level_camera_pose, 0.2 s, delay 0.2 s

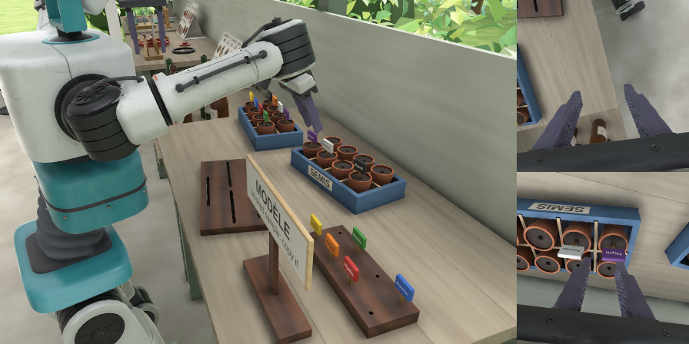R 145 416 1015, 39 90 17, -39 0 92, 38. L -327 240 1201, 0 100 0, -98 0 -22, 65. Base. Camera 563, -1 49 87, 100 2 0
R536604504539590517461500592038 L418560550500600500402500478065 B500500500

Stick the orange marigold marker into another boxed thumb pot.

R536603485542591508489496599028
